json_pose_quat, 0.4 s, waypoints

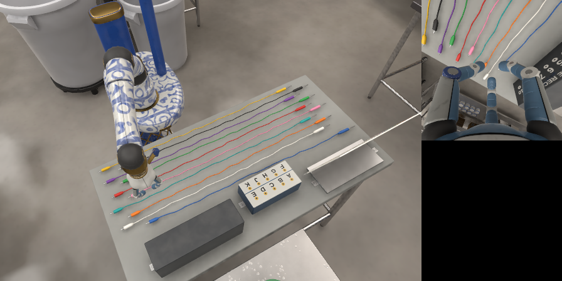R 555 -144 1048, -12 1 -99, 99 7 -12, 30, tips 0 -23 147, 20 11 147, -20 11 147. Base. Camera 1084 -131 2007, -51 24 -83, 47 88 -4
{"arm": {"position": [0.555, -0.144, 1.048], "rotation": [0.048, -0.679, -0.731, 0.039], "gripper": 0.030, "thumb": [0.000, -0.023, 0.147], "index": [0.020, 0.011, 0.147], "middle": [-0.020, 0.011, 0.147]}, "base": [0.000, 0.000, 0.000]}

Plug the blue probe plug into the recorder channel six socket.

{"arm": {"position": [0.618, -0.168, 0.911], "rotation": [0.043, -0.674, -0.736, 0.037], "gripper": 0.031, "index": [0.020, 0.012, 0.147], "middle": [-0.020, 0.012, 0.147]}}
